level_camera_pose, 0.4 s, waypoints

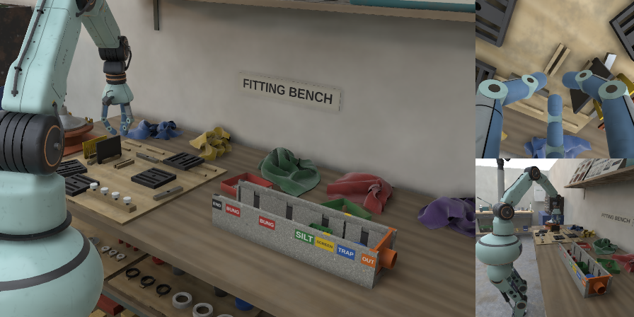R -358 478 1409, 1 100 -1, -81 1 59, 22, tips 0 -19 147, 16 9 147, -17 10 147. Base. Camera 616, 1 37 93, 100 -2 0
R411620602501600499419501559022t500500500i500500500m500500500 B500500500

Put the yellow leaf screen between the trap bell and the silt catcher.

R389623621501600500419500559022
